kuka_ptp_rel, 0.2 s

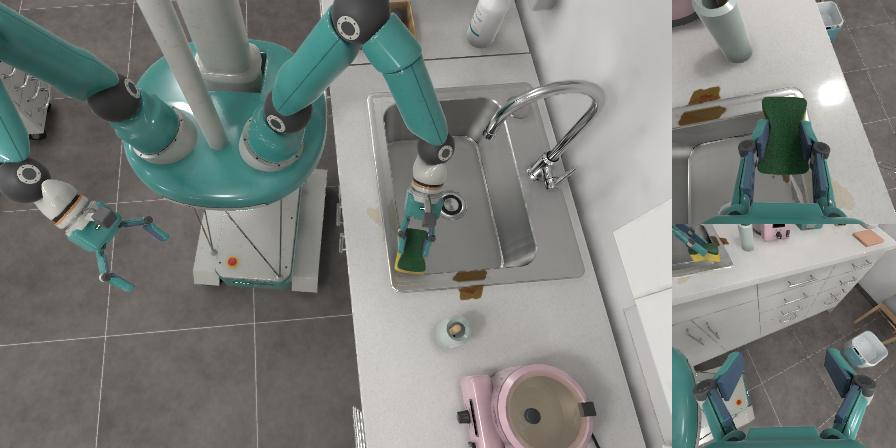R joints -19 7 118 32 31 95, 453 -5 1125, 35 67 -65, 93 -31 18, 96. L joints 64 0 126 57 35 61, 336 496 969, 64 -5 -77, -8 -100 0, 39. Torso joints 536. Camera 646 341 1920, -35 -2 -94, -7 100 1

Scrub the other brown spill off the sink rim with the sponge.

L: PTP_REL {A1 -6.52, A2 3.84, A3 -3.88, A4 3.40, A5 -7.63, A6 6.05}
L: GRIP(38.0)
